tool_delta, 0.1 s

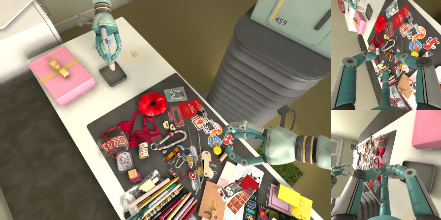R -187 542 485, 14 49 -86, -4 87 49, 8, tips 0 -11 144, 12 2 145, -12 3 145. L 206 498 160, -70 63 33, 70 53 48, 52, tips 0 34 147, 29 -17 146, -29 -17 147. Camera 664, 3 90 44, 100 -4 0

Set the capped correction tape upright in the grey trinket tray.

R508529505502500495512t500519488i468486473m531485474 L500500500500500500499t500500500i500500500m500500500
